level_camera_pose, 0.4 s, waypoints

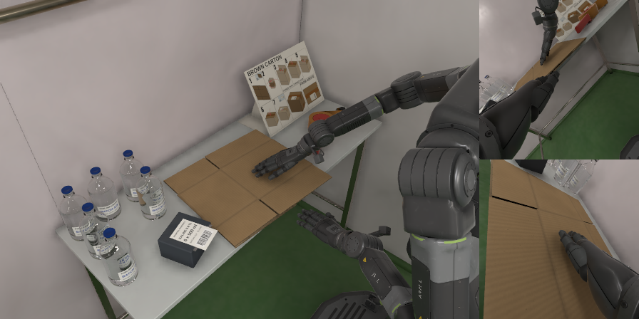R 147 956 1038, -3 100 1, -100 -3 0, 34, tips 55 104 74, 26 147 92, 3 160 93, -19 149 93, -39 123 86. L 241 964 765, -13 96 25, 45 28 -85, 29, tips 55 -104 74, 26 -141 100, 5 -154 102, -18 -145 97, -39 -122 86. Base. Camera 1705, -1 64 77, 100 2 0
R537739509497600501400497500034t500500500i500500500m500500500r500500500l500500500 L560741441487596525545528415029t500500500i500500500m500500500r500500500l500500500 B500500500

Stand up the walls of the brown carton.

R541743508506600501400506500018t500500501i502488513m505481521r503487513l499502498 Lt499500500i500497496m500501501l500500499
